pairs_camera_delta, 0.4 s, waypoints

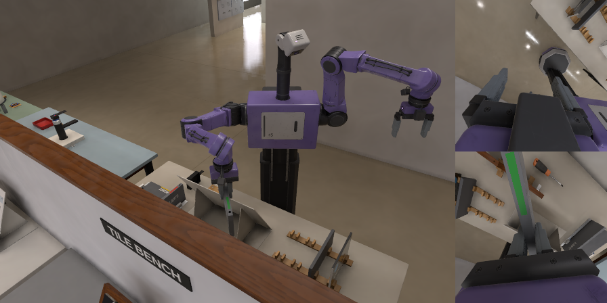R -6 156 1148, 7 83 56, -99 13 -7, 20. L 690 -70 1197, 6 83 56, -99 -1 13, 94. Base. Camera 1157, -6 -83 -56

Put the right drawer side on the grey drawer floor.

R: position x=-102 y=+1 z=+24 rotation rx=+2.7 ry=+31.7 rz=+21.8 grip=-20 | L: position x=+0 y=+0 z=+0 rotation rx=-0.1 ry=+0.0 rz=+0.0 | base forward=+0 left=+0 turn_left=+0.0
